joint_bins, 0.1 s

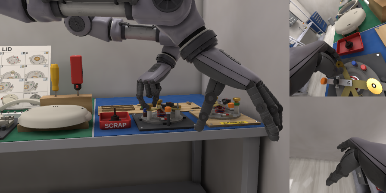R joints 28 -15 58 161 50 -170, 623 -9 113, 0 0 -100, 100 0 0, 96, tips 15 -12 123, 26 105 124, 5 106 125, -16 106 122, -40 102 103. L joints 11 25 71 51 -111 -133, 345 407 61, 1 0 -100, 63 78 0, 19, tips 15 -28 124, 22 -63 126, 5 -61 125, -12 -43 56, -28 -40 51. Torso joints 756. Base. Camera 627 -523 253, -30 94 -17, 95 30 -1

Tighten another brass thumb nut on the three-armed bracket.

128 128 128 128 128 128 255 128 128 128 128 128 128 128 128 128 128 128 128 128 128 128 128 128 128 128 128 129 12 128 133 129 128 125 129 128 126 129 128 128 128 128 128 128 128 128 128 128
